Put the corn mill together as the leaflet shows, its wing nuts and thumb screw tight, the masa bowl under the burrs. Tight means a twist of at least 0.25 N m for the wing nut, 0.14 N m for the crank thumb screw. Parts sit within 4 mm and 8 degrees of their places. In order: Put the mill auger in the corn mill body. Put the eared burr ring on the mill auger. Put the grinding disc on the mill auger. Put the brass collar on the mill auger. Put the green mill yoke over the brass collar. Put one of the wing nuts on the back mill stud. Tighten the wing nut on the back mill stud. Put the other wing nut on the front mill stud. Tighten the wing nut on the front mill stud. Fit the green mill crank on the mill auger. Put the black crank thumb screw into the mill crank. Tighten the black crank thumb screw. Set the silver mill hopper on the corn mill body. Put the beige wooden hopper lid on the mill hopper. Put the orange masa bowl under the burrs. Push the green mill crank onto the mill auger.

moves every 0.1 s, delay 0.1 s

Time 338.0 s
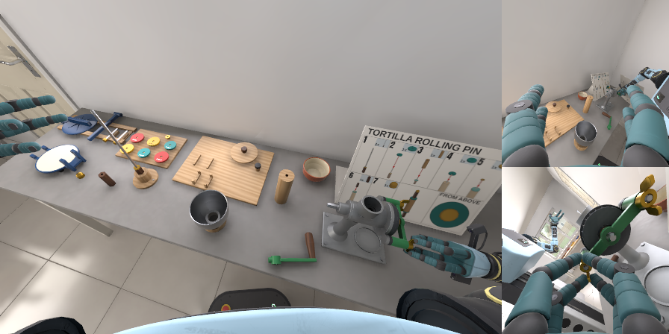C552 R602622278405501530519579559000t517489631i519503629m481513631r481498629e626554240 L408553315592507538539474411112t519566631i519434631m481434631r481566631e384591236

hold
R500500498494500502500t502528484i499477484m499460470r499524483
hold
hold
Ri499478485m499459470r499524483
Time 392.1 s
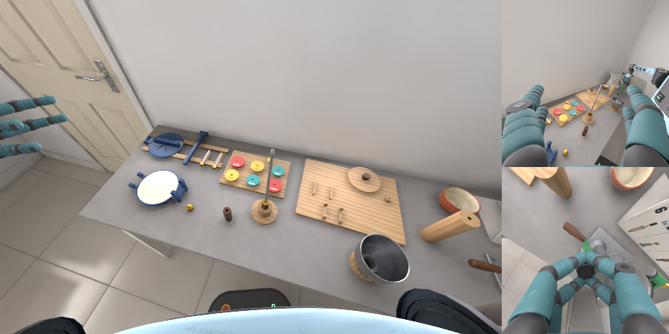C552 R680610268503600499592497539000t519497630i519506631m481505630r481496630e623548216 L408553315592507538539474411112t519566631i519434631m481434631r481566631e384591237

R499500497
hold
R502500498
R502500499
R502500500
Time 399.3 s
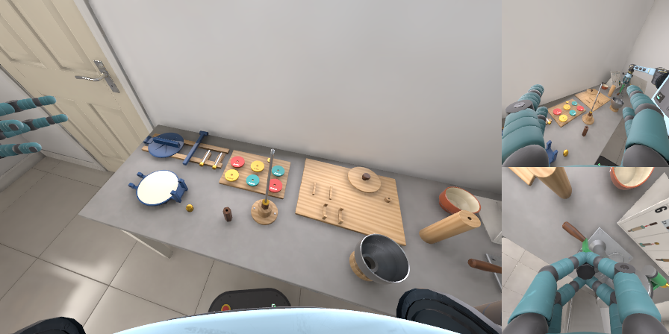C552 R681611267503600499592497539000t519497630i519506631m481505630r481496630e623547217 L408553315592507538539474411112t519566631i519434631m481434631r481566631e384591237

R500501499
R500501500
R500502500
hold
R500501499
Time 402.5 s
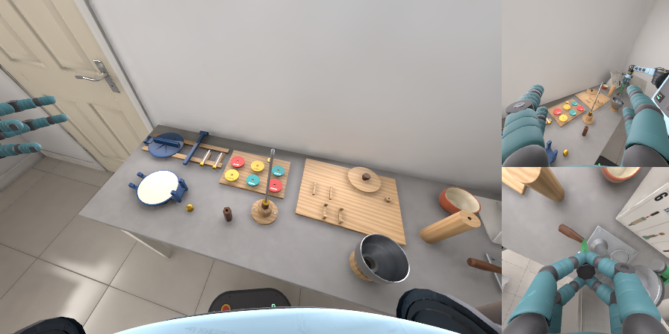C552 R681613267503600500598497519000t519497630i519506631m481505630r481496630e623547218 L408553315592507538539474411112t519566631i519434631m481434631r481566631e384591237

R500500499502569499500
R500501499503571500500
R500501499503571499500e500500499
R500500499503571499500
R500500499502571499500
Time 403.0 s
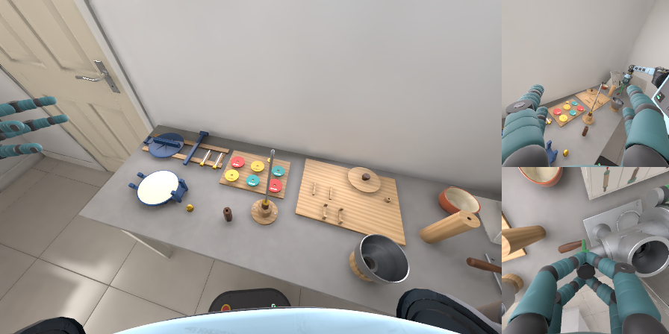C552 R681613267503600500575497434000t519497630i519506631m481505630r481496630e623547218 L408553315592507538539474411112t519566631i519434631m481434631r481566631e384591237

R500500499502571500500e500499501
R500501500503571500500
R500501500503571500500
R500501499502572499500e500500500
R500500499502572499500
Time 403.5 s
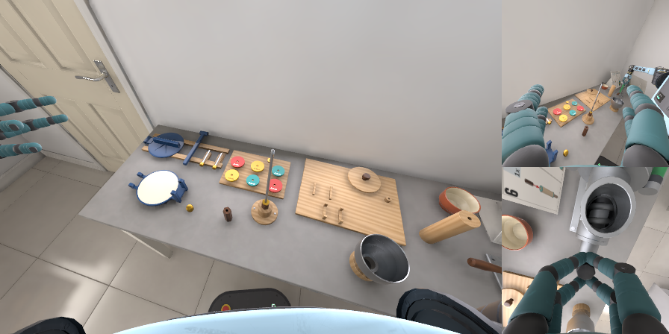C552 R681613268503600500488500401000t519497630i519506631m481505630r481496630e623546218 L408553315592507538539474411112t519566631i519434631m481434631r481566631e384591237

R500501499502572499500
R500501499502571500500
R500501499502571500500e500498502
R500501499502571500500
R499501499502571499500
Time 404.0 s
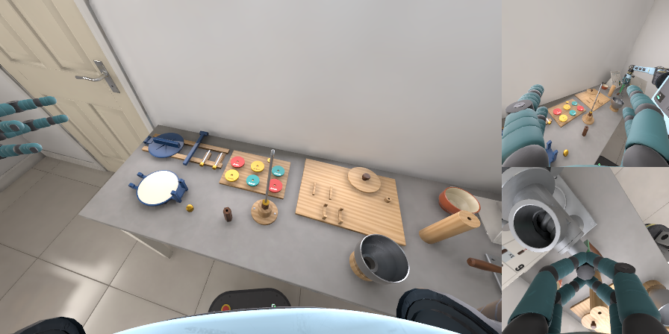C552 R681613267503600500411503454000t519497630i519506631m481505630r481496630e623545218 L408553315592507538539474411112t519566631i519434631m481434631r481566631e384591237

R499501499502571499500e501499501
R499501499503571499500
R500501500503571500500
R500501500503571500500e500499501
R500501500503571500500
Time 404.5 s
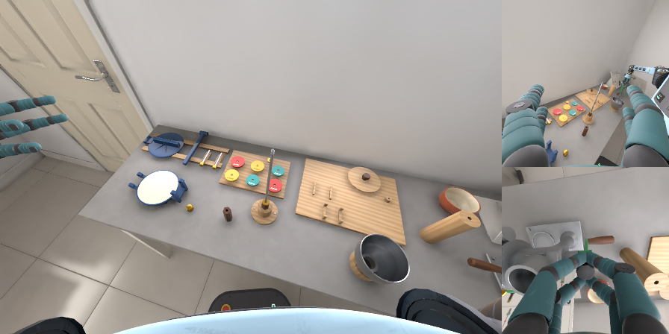C552 R681613267504600500412503547000t519497630i519506631m481505630r481496630e623544218 L408553315592507538539474411112t519566631i519434631m481434631r481566631e384591237

R499501500502572500500
R500501500502572500500e500498502
R500501500502571500500
R500501500503571500500
R500500500503567499500e500500499
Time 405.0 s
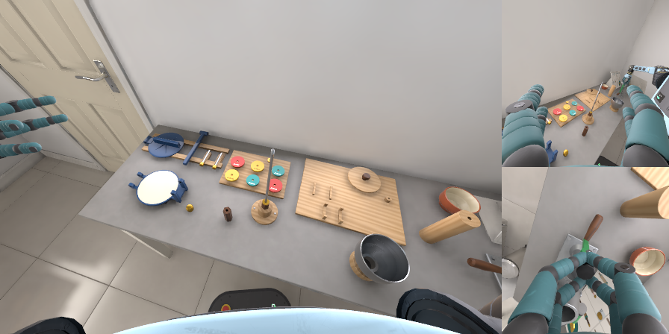C552 R681613267503600499490501599000t519497630i519506631m481505630r481496630e623543219 L408553315592507538539474411112t519566631i519434631m481434631r481566631e384591237

R500500500502550499500
hold
R500501499
hold
R500501499500501500500
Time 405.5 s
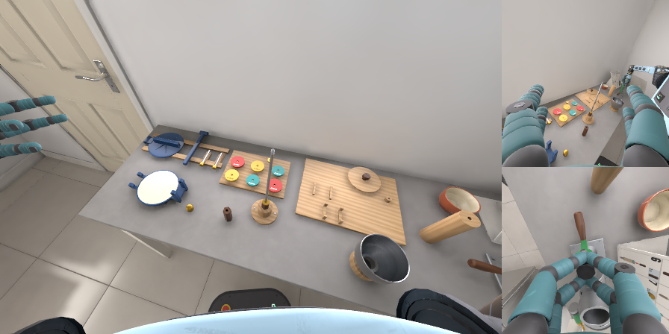C552 R681613268503600499550499587000t519497630i519506631m481505630r481496630e623543219 L408553315592507538539474411112t519566631i519434631m481434631r481566631e384591237

hold
hold
R500500500500498500500t500521487i500468477m500469478r500531478
R500500500500495500500t500508495i500483489m500484490r500516490
R500501499500486500500t500494500i500502498m500503499r500497499
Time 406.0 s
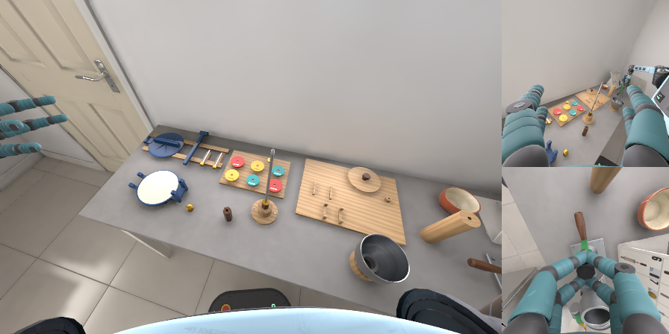C552 R681613267503600499550499586000t519496630i519506631m481505630r481495630e623543219 L408553315592507538539474411112t519566631i519434631m481434631r481566631e384591237

R500501499499474500500t499488501i500509500m500510501r500489501
R500500499499457500500i500509501
R500499499498443500500i500509502m500508501r500491501
R499499499498433501500i500505501e500503499
R499499499497429501500i500502500r500499500
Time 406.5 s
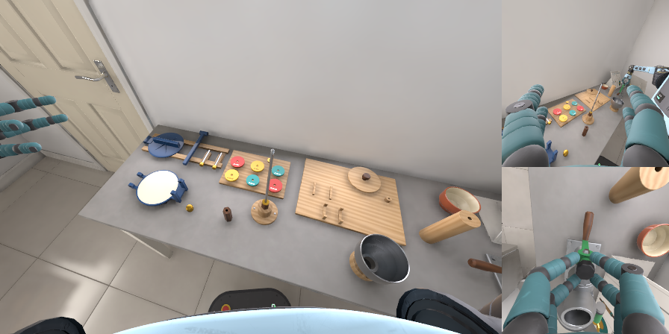C552 R681613267504600500504500600014t518485631i519515631m481515631r481485631e623543218 L408553315592507538539474411112t519566631i519434631m481434631r481566631e384591237

R499500499497427501500
R500500500498427500500e500504499
R500500500498426500500
R500499500498426500500
R499499499498426500500
